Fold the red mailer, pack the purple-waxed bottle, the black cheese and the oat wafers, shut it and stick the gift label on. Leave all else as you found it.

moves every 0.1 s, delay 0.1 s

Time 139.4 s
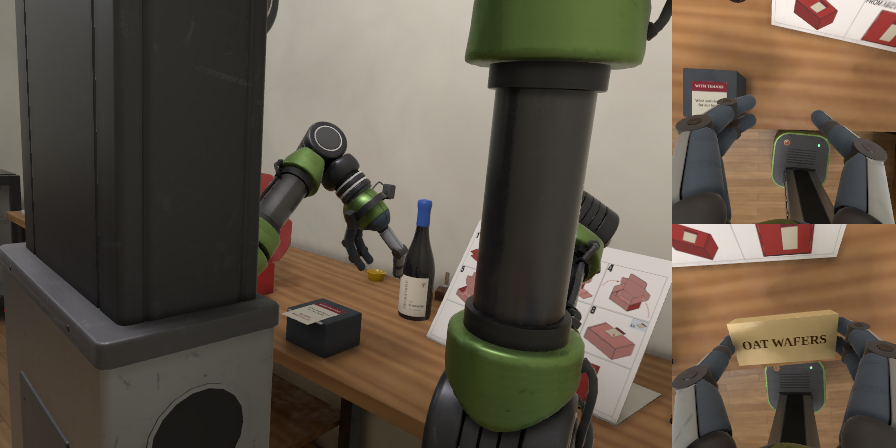C510 R576568438523592533569509428103t500439646i512560647m488560647e535551338 L523555477531590531570500429061t500539646i512461647m488461646e454550410

R500468499e501471501 L500469499e501472502
R500470499e500471501 L500470499e501471501
R499471499e500471500 L499471499e500471500
R499471499e500471500 L499472499e500471500
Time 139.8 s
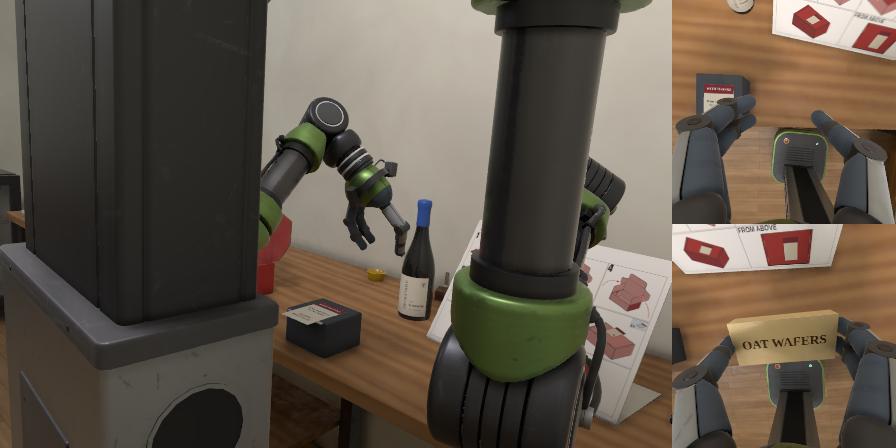C510 R576559438523592533569509428103t500439646i512560647m488560647e535544339 L523546477531590531570500429061t500539646i512461647m488461646e454544411

R499471499e500471500 L499471499e500471500
R499471499e500471500 L499471499e500471500
R499473499e500471499 L499473499e499471499
R499478499e499472498 L499478499e498472497
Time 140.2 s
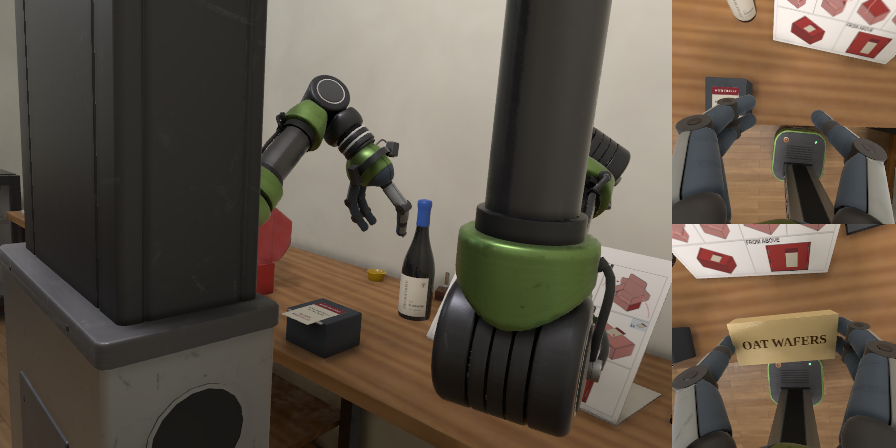C510 R576550438523592533569509428103t500439646i512560647m488560647e535535338 L523538477531590531570500429061t500539646i512461647m488461646e454535410

Re499481498 Le498480497
hold
hold
hold
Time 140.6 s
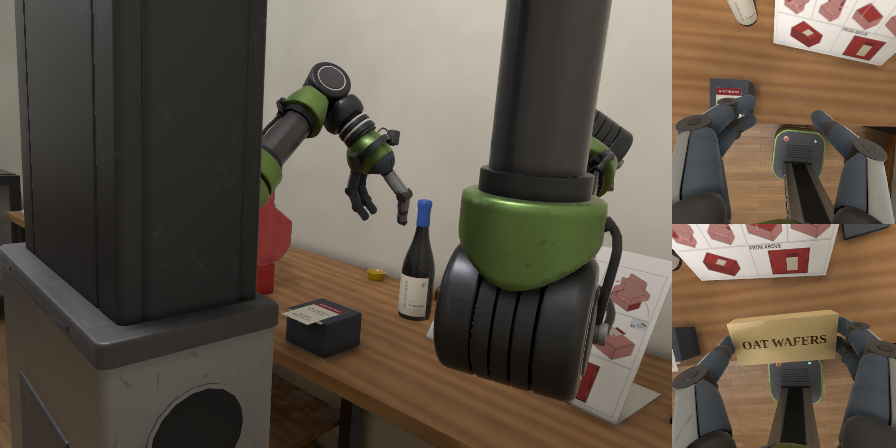C510 R576546438523592533569509428103t500439646i512560647m488560647e535528338 L523534477531590531570500429061t500539646i512461647m488461646e454528409

hold
B500501500
B500504500
B500509500
L499499500 B499515500
B499521500
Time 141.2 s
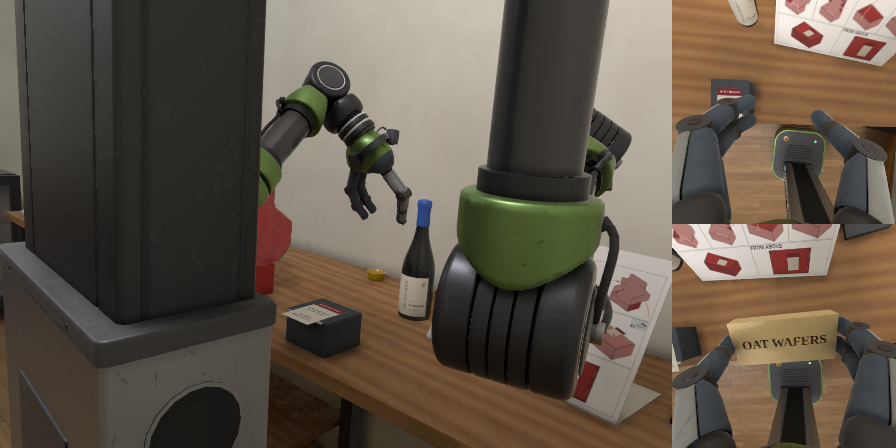C510 R575546439523592533569509428103t500439646i512560647m488560647e534528339 L522533478531590531570500429061t500539646i512461647m488461646e453527411

B499526501
B499531501
B498535500
R499499500 B498540500
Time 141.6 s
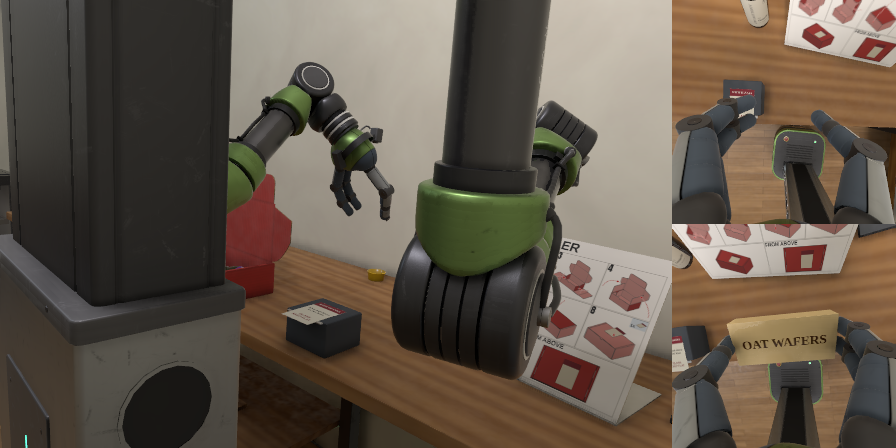C510 R566546448523592533569509428103t500439646i512560647m488560647e524528349 L513533487531590531570500429061t500539646i512461647m488461646e443528421

B498544501
B498548501
B498552500
B498556500
